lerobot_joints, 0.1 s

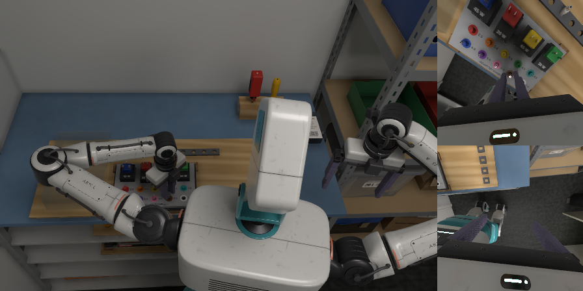R joints 153 57 -98 118 -36 112 -110, 240 -240 1213, 0 0 -100, 0 -100 0, 128. L joints 115 75 -115 140 93 -84 -58, 294 277 928, 0 0 -100, 85 -52 0, 21. Torso joints 357. Base. Camera -352 70 2030, 62 5 -78, 16 -98 7
{"right_j1.pos": 153.3, "right_j2.pos": 57.4, "right_j3.pos": -97.6, "right_j4.pos": 118.5, "right_j5.pos": -36.0, "right_j6.pos": 111.9, "right_j7.pos": -110.1, "right_grip.pos": 100, "left_j1.pos": 115.0, "left_j2.pos": 74.8, "left_j3.pos": -115.5, "left_j4.pos": 140.0, "left_j5.pos": 93.1, "left_j6.pos": -84.3, "left_j7.pos": -57.8, "left_grip.pos": 17, "t1.pos": 357.0, "forward.pos": 0.0, "left.pos": 0.0, "turn_left.pos": 0.0}

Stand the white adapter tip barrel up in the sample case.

{"right_j1.pos": 153.3, "right_j2.pos": 57.4, "right_j3.pos": -97.7, "right_j4.pos": 118.4, "right_j5.pos": -36.1, "right_j6.pos": 111.9, "right_j7.pos": -110.1, "right_grip.pos": 100, "left_j1.pos": 116.7, "left_j2.pos": 73.1, "left_j3.pos": -112.7, "left_j4.pos": 136.0, "left_j5.pos": 97.4, "left_j6.pos": -86.7, "left_j7.pos": -60.1, "left_grip.pos": 17, "t1.pos": 357.0, "forward.pos": -0.2, "left.pos": 0.0, "turn_left.pos": 0.0}
